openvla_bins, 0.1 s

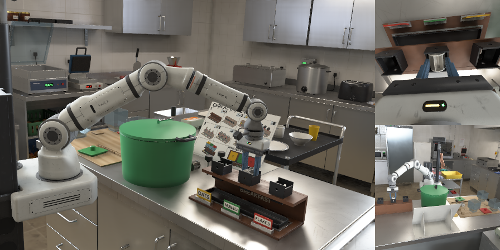R 228 163 1379, -5 97 25, -72 -21 67, 39. Base. Camera 641, 5 -97 -25

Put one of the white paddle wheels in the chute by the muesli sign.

128 128 128 128 128 128 125 128 128 128
